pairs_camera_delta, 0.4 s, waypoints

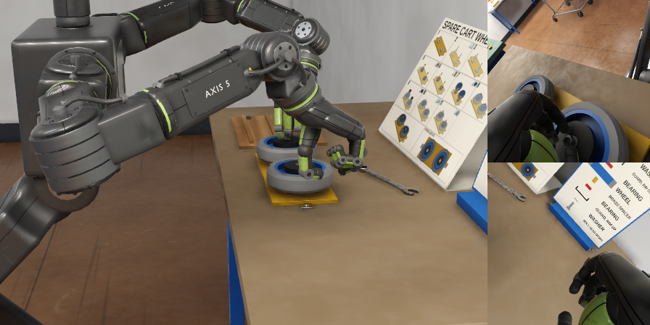R 130 26 1175, 1 95 31, 93 -12 34, 13, tips 18 27 107, 17 67 107, 7 43 74, -10 40 66, -22 39 59. L 91 -48 1637, 1 95 32, 37 -30 88, 8, tips 17 -31 106, 18 -63 108, 7 -43 73, -10 -41 63, -22 -40 56. Base. Camera 508, -2 -95 -31

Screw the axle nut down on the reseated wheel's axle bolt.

R: position x=+0 y=+0 z=+0 rotation rx=-0.1 ry=+0.0 rz=+0.0 grip=+1 thumb thumb_x=-1 thumb_y=+0 thumb_z=-1 index index_x=+0 index_y=+0 index_z=+0 middle middle_x=+0 middle_y=+0 middle_z=+0 ring ring_x=+0 ring_y=+0 ring_z=+0 little little_x=+0 little_y=+0 little_z=+0 | L: position x=+1 y=-1 z=+2 rotation rx=-1.1 ry=-40.0 rz=-13.3 grip=+1 thumb thumb_x=+0 thumb_y=+0 thumb_z=+0 index index_x=+0 index_y=+0 index_z=+0 middle middle_x=+0 middle_y=+0 middle_z=+0 ring ring_x=+0 ring_y=+0 ring_z=+3 little little_x=+1 little_y=+0 little_z=+2 | base forward=+0 left=+0 turn_left=+0.0
